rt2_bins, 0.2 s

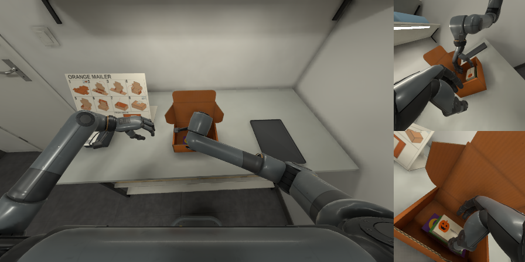R 535 8 905, 0 0 -100, 100 4 0, 61, tips 17 8 124, 27 85 125, 6 85 124, -16 86 121. L 481 228 958, 13 -31 -94, -36 87 -33, 31, tips 17 -23 123, 26 -70 124, 6 -70 125, -15 -71 121. Base. Head 0 52. Camera 125 0 1445, 62 0 -79, 0 -100 0

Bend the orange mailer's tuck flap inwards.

0 126 127 138 128 128 155 95 128 128 128 128 128 128 128 128 128 128 128 128 133 123 137 130 129 136 169 128 129 128 128 128 128 128 128 128 128 128 128 128 128 128 128 128
